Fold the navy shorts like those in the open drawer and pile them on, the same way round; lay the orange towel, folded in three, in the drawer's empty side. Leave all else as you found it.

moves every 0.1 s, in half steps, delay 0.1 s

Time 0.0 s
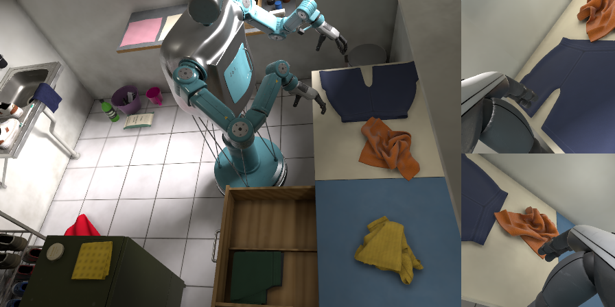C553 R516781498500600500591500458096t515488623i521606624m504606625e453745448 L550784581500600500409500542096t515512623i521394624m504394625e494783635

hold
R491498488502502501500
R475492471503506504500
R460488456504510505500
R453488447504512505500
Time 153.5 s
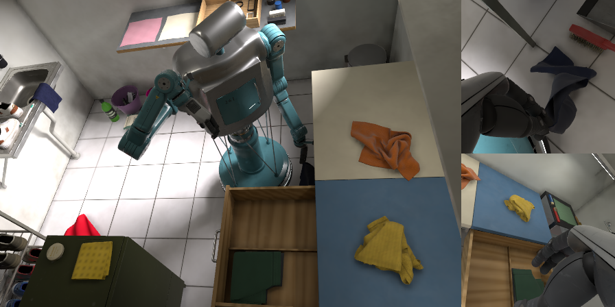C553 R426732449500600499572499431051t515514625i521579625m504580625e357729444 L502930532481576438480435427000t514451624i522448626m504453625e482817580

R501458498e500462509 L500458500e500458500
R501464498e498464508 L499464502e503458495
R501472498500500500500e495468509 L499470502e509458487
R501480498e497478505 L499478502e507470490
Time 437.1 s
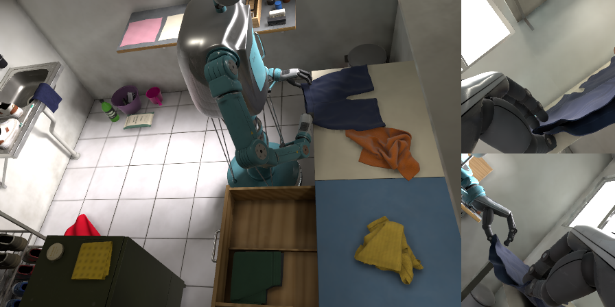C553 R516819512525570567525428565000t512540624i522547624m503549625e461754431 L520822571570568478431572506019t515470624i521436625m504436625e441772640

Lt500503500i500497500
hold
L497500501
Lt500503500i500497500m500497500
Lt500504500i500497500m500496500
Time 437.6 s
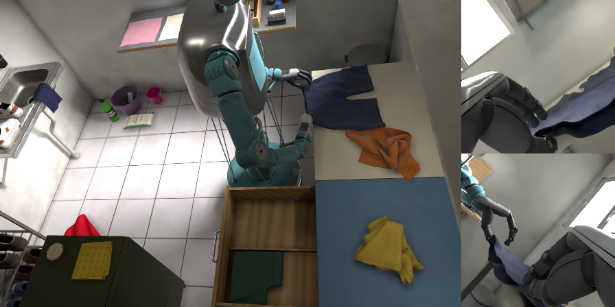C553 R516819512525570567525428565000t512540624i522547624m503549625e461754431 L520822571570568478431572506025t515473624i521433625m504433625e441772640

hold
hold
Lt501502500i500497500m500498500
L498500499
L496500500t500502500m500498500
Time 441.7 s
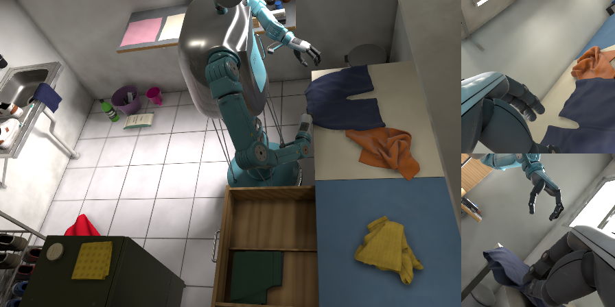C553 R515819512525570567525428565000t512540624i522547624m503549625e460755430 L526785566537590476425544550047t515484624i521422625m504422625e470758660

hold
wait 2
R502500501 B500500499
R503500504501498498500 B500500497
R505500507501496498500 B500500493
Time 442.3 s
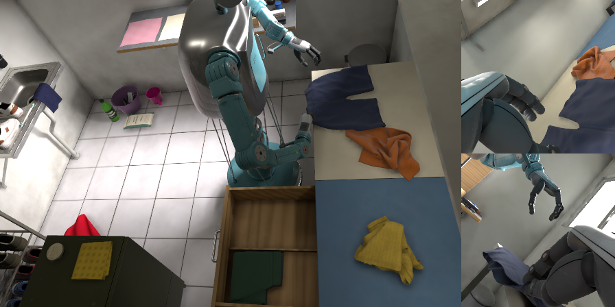C553 R516819512525570567525428565000t512540624i522547624m503549625e460755430 L526785566537590476425544550047t515484624i521422625m504422625e470758660

R507500508500496500500 B499501490
R510500510500494500500 B499501488
R508500514498494499500 B499501486
R511500517500494500500 B498501484
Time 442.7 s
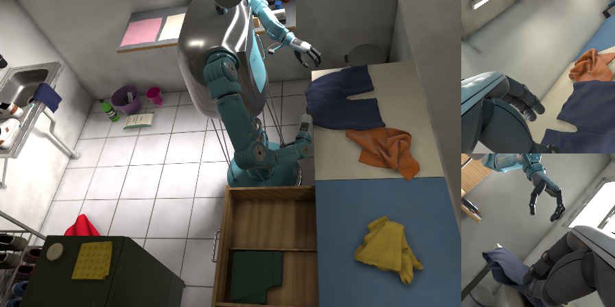C553 R516819512525569568524428565000t512540624i522547624m503549625e459756431 L527785563536590475427544552047t515484624i521422625m504422625e474758659

R514500517500492500500 B498501482
R513500518500492500500 B498501481
R513500518500492500500 B498501480
R516500520500490500500 B498502478
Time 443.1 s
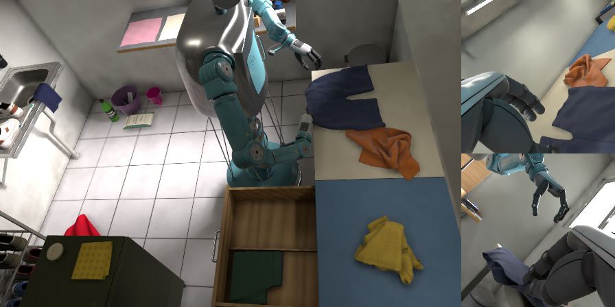C553 R515819512526569567525428565000t512540624i522547624m503549625e456757433 L527785559534590473430544556047t515484624i521422625m504422625e479758657

R515500522500490500500 B498502477
R515500522500490500500 B498501477
R516498520500490500500 B498501478
R515500519498492499500 B498502478
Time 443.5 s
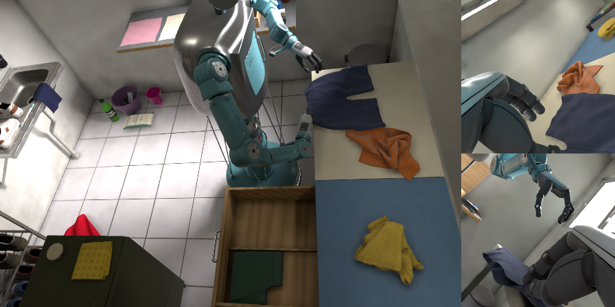C553 R515819512525569568524428565000t512540624i522547624m503549625e454758436 L526785553532590470434544561047t515484624i521422625m504422625e486758655

R516500520498492499500 B498502478
R514500521500492500500 B498501479
R513500518500492500500 B498501481
R512500516500492500500 B499501483
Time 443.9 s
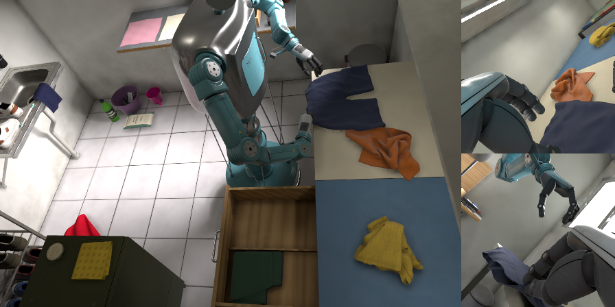C553 R515819512526569567525428565000t512540624i522547624m503549625e451759439 L526785548530590468438544565047t515484624i521422625m504422625e492758653

R512498516500492500500 B499501484
R511500513500494500500 B499501486
R509500509500496500500 B499501488
R505500507500496500500 B499501491
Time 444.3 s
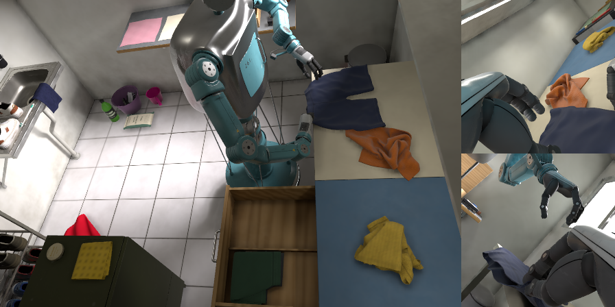C553 R516819512525569567524428565000t512540624i522547624m503549625e450759441 L525785545529590467441544568047t515484624i521422625m504422625e496758651

R503500506 B499500493
R503500504
R502500501 B500500499
hold
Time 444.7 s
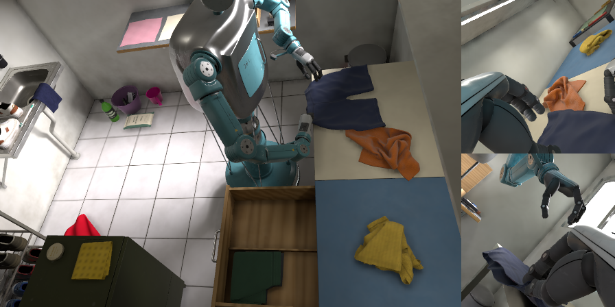C553 R515819512526569567525428565000t512540624i522547624m503549625e450759442 L525785543528590466443544569047t515484624i521422625m504422625e498758650

hold
hold
hold
hold
R500498500 L500504500e491510500
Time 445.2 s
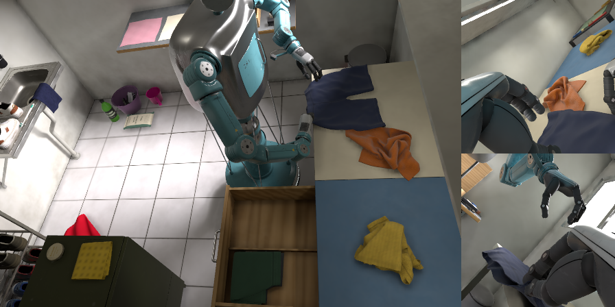C553 R516819512526569567525428565000t512540624i522547624m503549625e450759442 L525785543528590466443544569047t515484624i521422625m504422625e498758650

Re499504490 L500512500e481524497
Re497508485 L500518500e477534497
Re496512482 L501524498e461550492
Re495514479 L501532498e449560488
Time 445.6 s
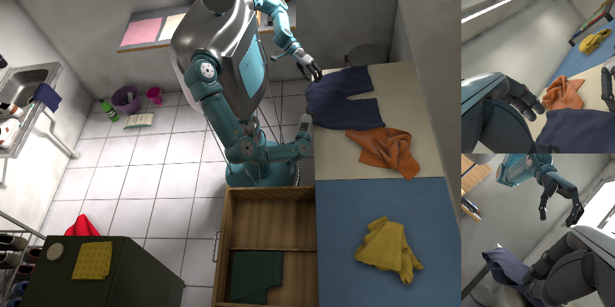C553 R516819512526569567525428565000t512540624i522547624m503549625e449761439 L525788543528590466443544569047t515484624i521422625m504422625e492766649

R500498500e497518476 L500540500501500503500e468554492
Re496520473 L502544501e491546495
Re496520473 L503548499501500503500e501542498
Re497520476 L503548499e504542497
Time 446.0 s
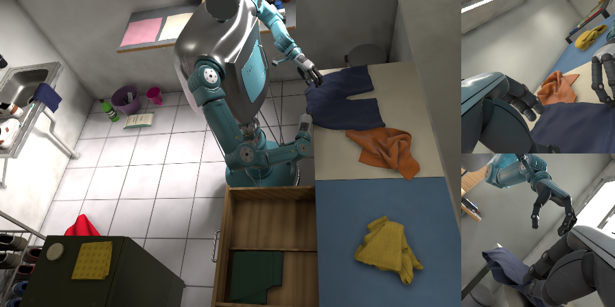C553 R516819512526570567525428565000t512540624i522547624m503549625e448765434 L525797543527590467442543570047t515484624i521422625m504422625e488776648

Re499520477 L501548498501500503500e505542498
Re499522477 L500550500503500504500e505542498
Re500520479 L502548501e504540497
Re501518482 L503542499501500503500e503536499
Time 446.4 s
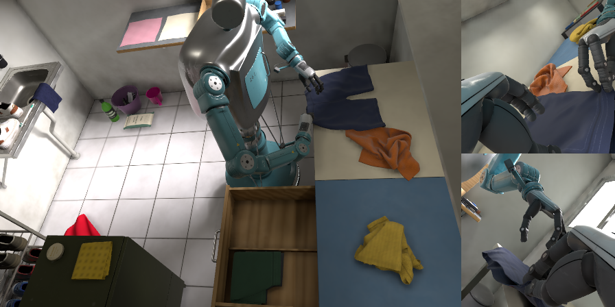C553 R516818512526570567525428565000t512540624i522547624m503549625e448768430 L525806543525591468441541570047t515484624i521422625m504422625e489783648

R500500500e501516485 L501536498501500503500e503530499
Re501514489 L500530500501500503500e503524499
Re500510491 L500522500e503518499
R500502500 L500514500e502512501
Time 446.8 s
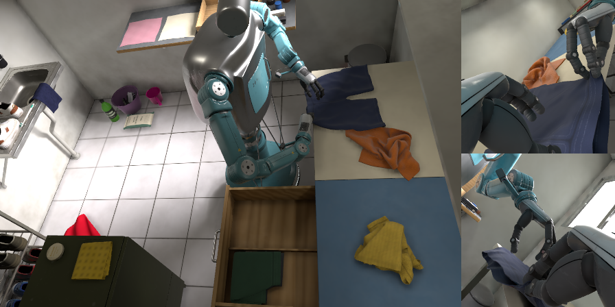C553 R516818512526569567525428565000t512540624i522547624m503549625e448772426 L526815543523592468441539570047t515484624i521422625m504422625e489790647

hold
hold
R500500500 L503498499
L516490491504504502500
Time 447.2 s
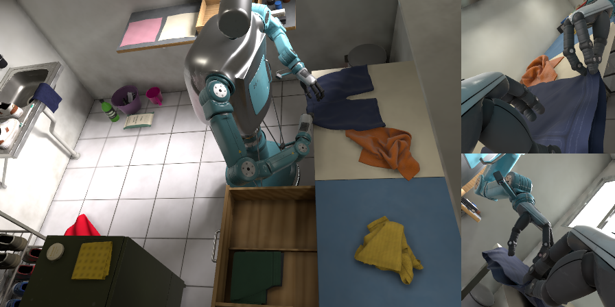C553 R516818512526569567525428565000t512540624i522547624m503549625e448773426 L526816543523592468441539570047t515484624i521422625m504422625e490791647

L533478481507510504500m500501500
L547468473510514503500
L554464468512518504500m501500500
L558460463512520504500m500501500
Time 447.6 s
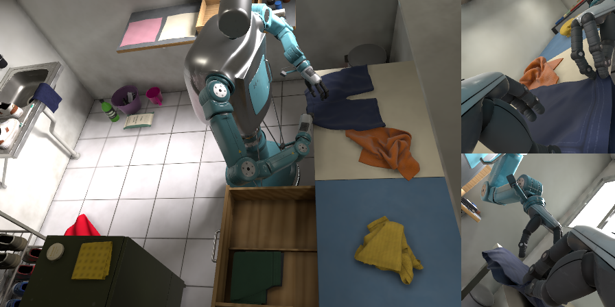C553 R516819512526569567525428565000t512540624i522547624m503549625e448773426 L532812540520594471444535575047t515484624i521422625m504422625e501790643

L561462463512520504500m500499500
L562466461513520505500t501496500i500502500m500501500
L560470460513520505500t501499500i500501500
L559476459512520504500t501496500i500502500
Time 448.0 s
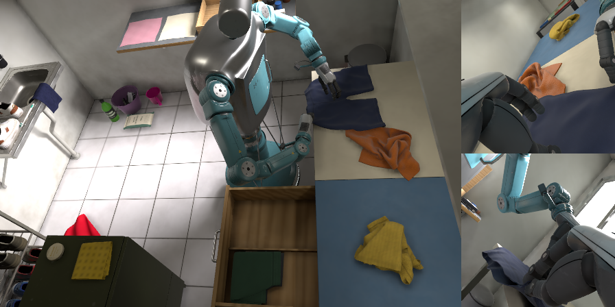C553 R516819512526569567525428565000t512539624i522547624m503549625e448773426 L544804532513597478455526586046t515484624i521423625m504422625e520785633

L559484459512520504500t500501500i500501500m500501500
L559490459511518506500
L559496459509516505500t500501500i500499500m500499500
L556500460508514502500i500500501m500501500
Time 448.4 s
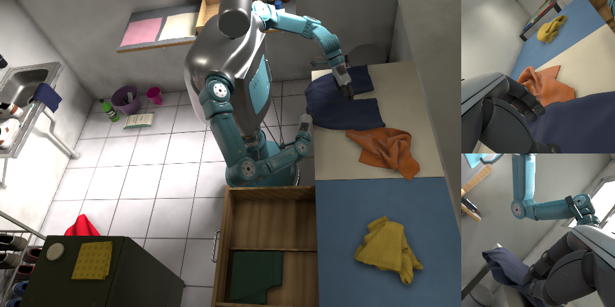C553 R516819512526569567525428565000t512539624i522547624m503549625e448773426 L557800523507599485468516593043t515482624i521424625m504424625e532779620

L554502459508514502500m500499500
L555504457508514502500t500496500i500503500m500501500
L555508457508512502500t500499500i500501499m500502500
L552512458508512502500t500497500i500503499m500501500
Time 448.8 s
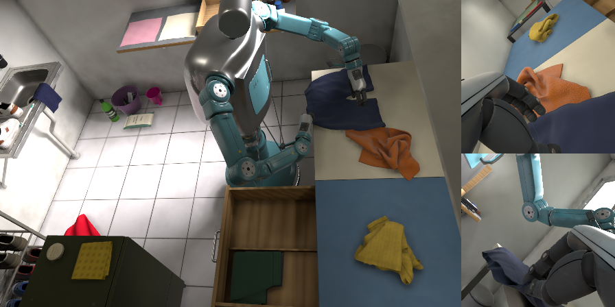C553 R516819512526569567525428565000t512539624i522547624m503549625e448773426 L570801513502600492479508597042t515481624i521425626m504423625e539772603

L550516459506512501500t500501500i499500500m500501500
L549520460506510501500i500500501
L546522461506510501500t500501500i500499500
L539520466506508501500
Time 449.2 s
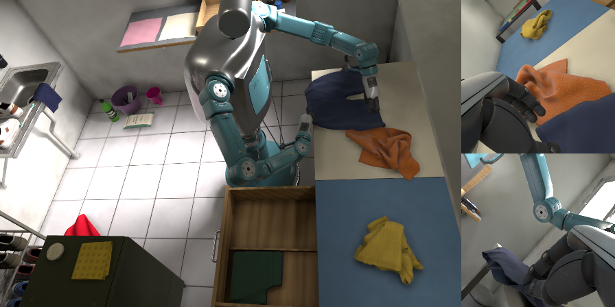C553 R516819512526569567525428565000t512539624i522547624m503549625e448773426 L580805505500600497488503599041t515481624i521426626m504425625e541766587

L530518473504506500500
L517512486503504499500
L506504497
hold
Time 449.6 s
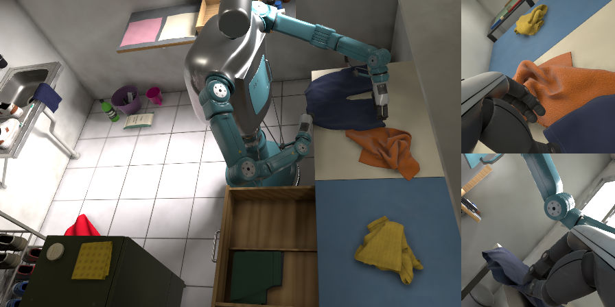C553 R516819512526569567525428565000t512539624i522547624m503549625e448773426 L585808500499600500492500600041t515481624i521425625m504425625e541762579

L500500500
L498502499t500498500i500501500m500502500
L496510498498502499500t500495500i500502500m500501500
L494520499498504499500t500498500i500501500m500501500
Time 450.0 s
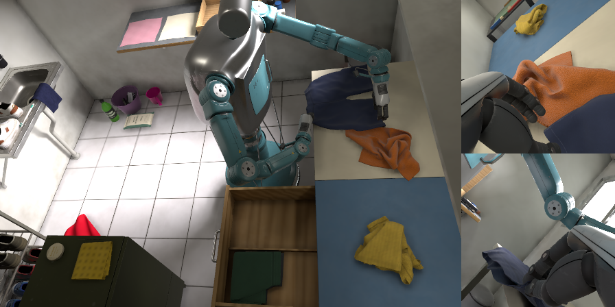C553 R516819512526569567525428565000t512539624i522547624m503549625e448773426 L585808500500600500492500600040t515480624i521426625m504426625e541763579

L489526499496506500500t500497500i500501500m500501500
L488526496496508500500t500491498i500506499m500504499
L488528496496508500500t500501500i500500501m500501500
L488528496496508500500t500495499i500503500m500502500
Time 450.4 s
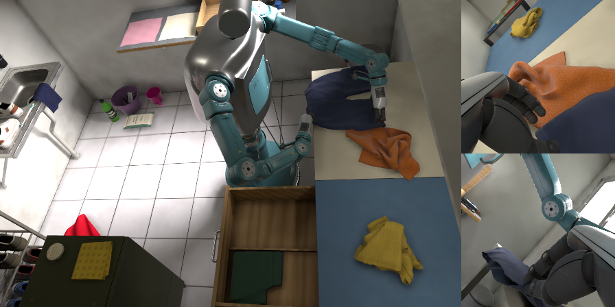C553 R516819512526569567525428565000t512539624i522547624m503549625e448773426 L584812500500600498496502600033t515476624i521428625m504427625e540765579

L490526497496506500500t500502501i500500501
L490522497496504498500t500498500i500503499
L494514499t501490498i500508498m500504499
L497504501498502499500t500499500i500501500m500500501
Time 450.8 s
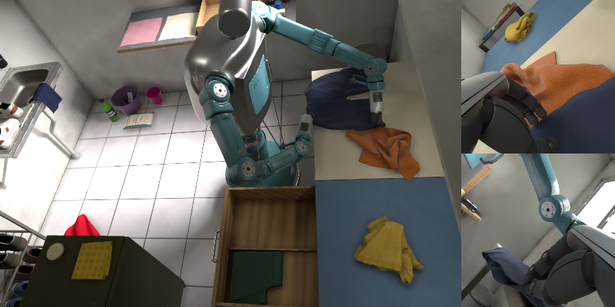C553 R516819512526569567525428565000t512539624i522547624m503549625e448773426 L581818499500600495501505600029t515474624i521431625m504429625e538769579

L500500500t500494499i500504500m500502500
Lt499507502i500496502m500500501
Li500497500
L500502500i500497500
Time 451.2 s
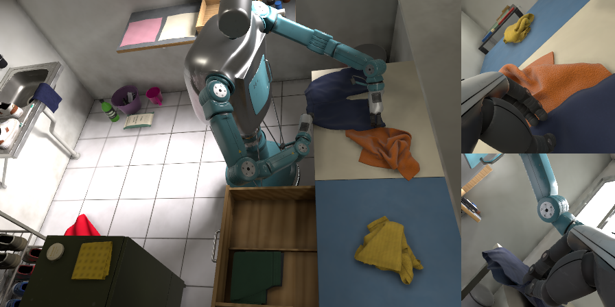C553 R516819512526569567525428565000t512539624i522547624m503549625e448773426 L581819499500600494502506600024t515471624i521433625m504431625e538769579

L502506501501500503500
L502508501t500501500
L500506500
L500508500
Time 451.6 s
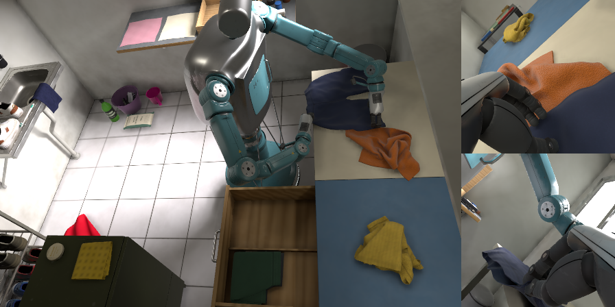C553 R516819512526569567525428565000t512539624i522547624m503549625e448773426 L581820499499600494502506600029t515475625i521431625m504431625e538769578

L500508500
L500508500
L500506500
L500506500
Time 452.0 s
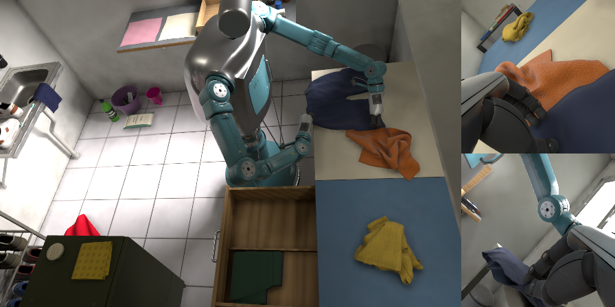C553 R516819512526569567525428565000t512539624i522547624m503549625e448773426 L581821499499600494502506600029t515476625i521431625m504431625e537769578

L500506500
L500508500
L500508500
L499510502
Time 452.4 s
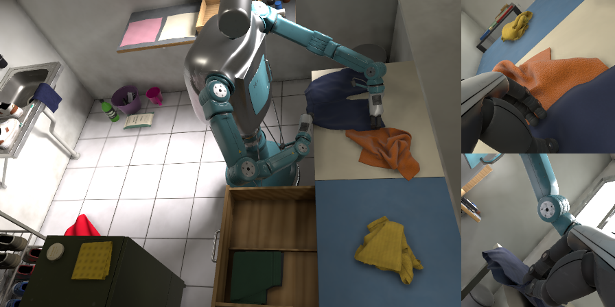C553 R516819512526569567525428565000t512539624i522547624m503549625e448773426 L581822499499600494502506600029t515476625i521431625m504431625e537769577

L500500500
Li500499501
Lm499499500
hold
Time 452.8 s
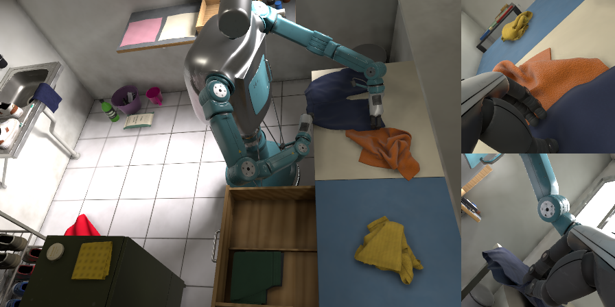C553 R516819512526569567525428565000t512539624i522547624m503549625e448773426 L581822499499600494502506600030t515476625i521431625m504431625e537769577

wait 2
L499502502i500499500
L499504502m500499500
hold
L500504500m501500500
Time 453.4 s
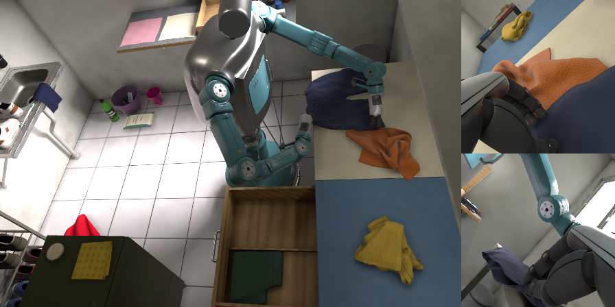C553 R516819512526569567525428565000t512539624i522547624m503549625e448773426 L581822499499600494502506600030t515476625i521431626m504430625e537770578

L500506500t500498499i500502499
Lt501492499i500506499m500502500
Lt501487497i500509498m500504499
Lt502482495i500512497m500505498
L500504500t502482494i499513496m500506498
L501504498t501489496i499509497
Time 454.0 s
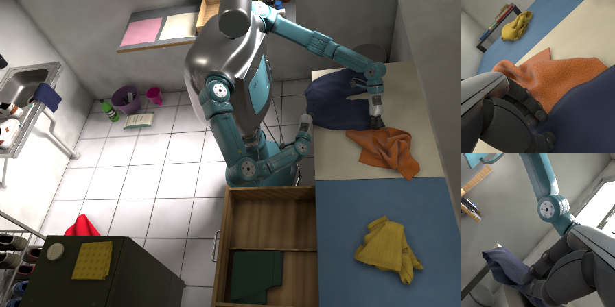C553 R516819512526569567525428565000t512539624i522547624m503549625e448773426 L581823499499600494502506600008t516461621i521440623m504435623e537770577

L501504498t500497499i500504499m500502500
L500504500t500501501i500501500m500500501
Lt499504502i500499501m500499502
L502506501t499505503
Lt499506502i500498501
